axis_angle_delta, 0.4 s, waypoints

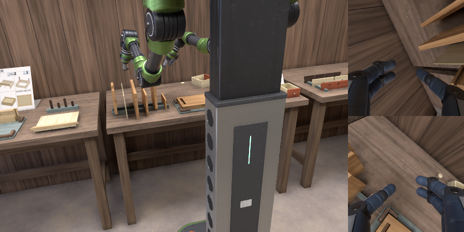R 833 86 1046, 63 18 -75, 62 -71 34, 35, tips 0 -27 145, 12 25 147, -12 25 147. L 793 335 1084, 78 -10 -62, -49 52 -70, 36, tips 0 27 145, 12 -26 146, -12 -26 146. Base. Camera -925 413 1489, 89 -18 -41, -22 -97 -5

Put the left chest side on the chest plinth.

right position: 0.0 0.0 -2.7; rotation: 0.62 -0.61 -0.48 0.1; gripper: 3.6; thumb: 0.0 0.0 0.0; index: 0.0 0.0 0.0; middle: 0.0 0.0 0.0
left position: 0.0 -0.1 -2.8; gripper: 3.6; thumb: 0.0 0.0 0.0; index: 0.0 0.0 0.0; middle: 0.0 0.0 0.0
base: 0.0 0.0 0.0
